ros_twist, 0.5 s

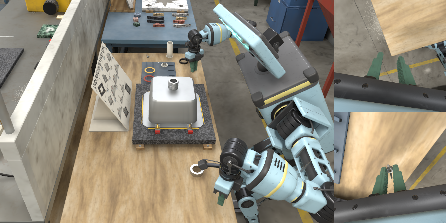R 354 -539 44, -4 5 -100, -79 -62 0, 13. L 371 486 190, 0 0 -100, -53 -85 0, 31. Base. Camera 608 1119 1076, -5 -77 -63, -100 4 3

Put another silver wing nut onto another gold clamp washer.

right_twist: {linear: {x: 0.089, y: 0.221, z: 0.156}, angular: {x: -0.01, y: 0.01, z: 1.00}}
right_gripper: {position: 0.000}
left_twist: {linear: {x: 0.000, y: 0.000, z: 0.000}, angular: {x: 0.00, y: 0.00, z: 0.00}}
left_gripper: {position: 0.031}
cmd_vel: {linear: {x: 0.000, y: 0.000}, angular: {z: 0.000}}
